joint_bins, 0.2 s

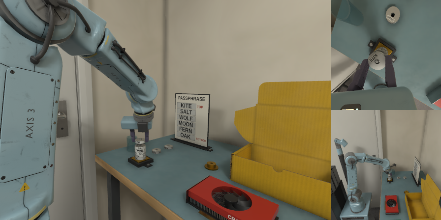R joints 4 1 26 116 -2 50 138, 437 186 944, 27 27 -93, 71 -70 0, 38. Torso joints 319. Base. Camera 74 -295 1125, 69 71 -12, 72 -69 1

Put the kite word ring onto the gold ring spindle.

127 130 128 132 129 121 130 181 128 128 128 128
